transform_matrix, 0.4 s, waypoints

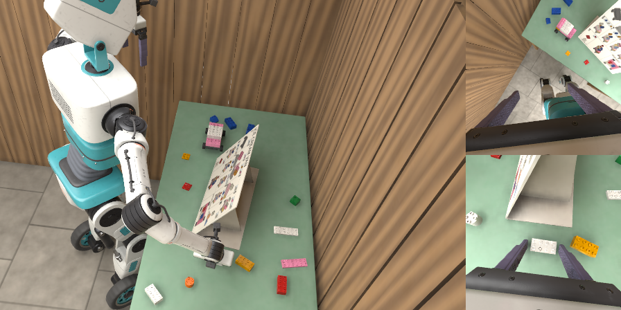R 186 -557 759, 32 26 -91, 62 -78 -1, 82. L 272 137 1195, 0 0 -100, 0 -100 0, 128. Base. Camera -368 -1122 2182, 48 48 -74, 79 -61 11
right matrix: 0.716 0.622 0.317 0.186 0.565 -0.783 0.259 -0.557 0.409 -0.006 -0.913 0.759; gripper: 0.082
left matrix: 1.000 0.001 0.000 0.272 0.001 -1.000 -0.002 0.137 0.000 0.002 -1.000 1.195; gripper: 0.128
base: 0.000 0.000 0.000

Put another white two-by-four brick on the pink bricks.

right matrix: 0.717 0.621 0.317 0.186 0.565 -0.784 0.257 -0.557 0.408 -0.005 -0.913 0.758; gripper: 0.042
